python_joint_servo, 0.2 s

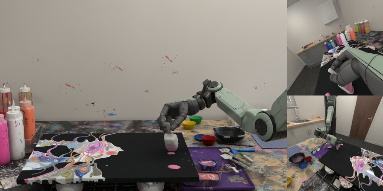R joints 22 34 69 67 -97 -7, 675 10 192, -32 81 -49, 94 35 -2, 10, tips 19 41 148, 31 70 150, 8 70 150, -14 51 67. Torso joints 649. Camera -254 1140 672, 66 -71 -24, -73 -68 0
arm.servo_j([0.390, 0.598, 1.200, 1.176, -1.700, -0.122])
arm.gripper.move(0.010)
arm.move_thumb(0.019, 0.041, 0.148)
arm.move_index(0.031, 0.070, 0.150)
arm.move_middle(0.008, 0.070, 0.150)
arm.move_ring(-0.014, 0.051, 0.067)
torso.move(0.649)

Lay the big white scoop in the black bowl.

arm.servo_j([0.421, 0.650, 1.026, 1.274, -1.701, -0.139])
arm.gripper.move(0.000)
arm.move_thumb(0.021, 0.049, 0.146)
arm.move_index(0.030, 0.065, 0.149)
arm.move_middle(0.008, 0.066, 0.148)
arm.move_ring(-0.013, 0.050, 0.068)
